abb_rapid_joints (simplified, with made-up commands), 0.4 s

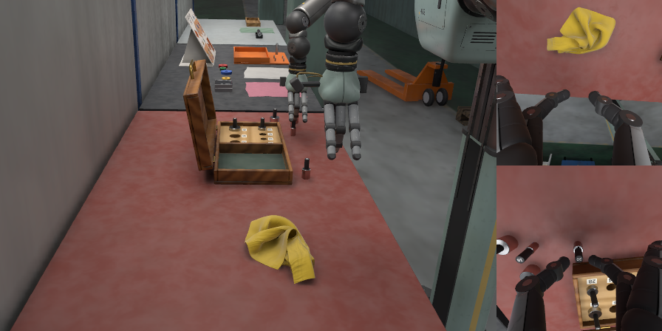R joints 83 62 -110 110 -64 -10 45, 437 -323 78, 1 5 -100, 0 100 5, 28, tips 0 -24 145, 23 100 132, 0 22 146, -23 103 129. L joints 132 67 -138 112 -77 11 -140, 449 419 258, 0 0 -100, 0 -100 0, 28, tips 0 24 145, 23 -101 131, 0 -22 147, -23 -101 131. Torso joints 844. Base. Camera 653 1370 611, -3 -92 -40, -100 2 2
T_ROB_R: MoveAbsJ [82.9,61.7,-109.9,109.6,-63.7,-10.1,45.5], v10, fine, tool0;
T_ROB_R: g_MoveTo 27.6;
T_ROB_R: Set_thumb [0.0,-23.6,144.6];
T_ROB_R: Set_index [23.0,99.9,131.6];
T_ROB_R: Set_middle [0.0,21.7,146.5];
T_ROB_R: Set_ring [-23.0,102.6,128.9];
T_ROB_L: MoveAbsJ [132.2,67.4,-137.8,112.2,-77.0,10.8,-140.4], v10, fine, tool0;
T_ROB_L: g_MoveTo 27.7;
T_ROB_L: Set_thumb [0.0,23.6,144.9];
T_ROB_L: Set_index [23.0,-100.8,130.8];
T_ROB_L: Set_middle [0.0,-21.8,146.7];
T_ROB_L: Set_ring [-23.0,-100.8,130.8];
Set_torso [844.3];
Set_base [0.0,0.0,0.0];

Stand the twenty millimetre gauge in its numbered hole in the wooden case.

T_ROB_R: MoveAbsJ [80.8,60.9,-110.3,107.8,-61.6,-11.0,44.2], v50, fine, tool0;
T_ROB_R: g_MoveTo 17.7;
T_ROB_R: Set_thumb [0.0,-18.4,144.5];
T_ROB_R: Set_index [23.0,102.7,128.8];
T_ROB_R: Set_middle [0.0,15.1,146.1];
T_ROB_R: Set_ring [-23.0,102.6,129.9];
T_ROB_L: MoveAbsJ [132.2,67.4,-137.8,112.3,-77.1,10.8,-140.4], v10, fine, tool0;
T_ROB_L: g_MoveTo 28.0;
T_ROB_L: Set_thumb [0.0,23.2,144.9];
T_ROB_L: Set_index [23.0,-102.5,129.1];
T_ROB_L: Set_middle [0.0,-22.2,146.8];
T_ROB_L: Set_ring [-23.0,-102.5,129.1];
Set_base [0.0,-0.2,0.0];
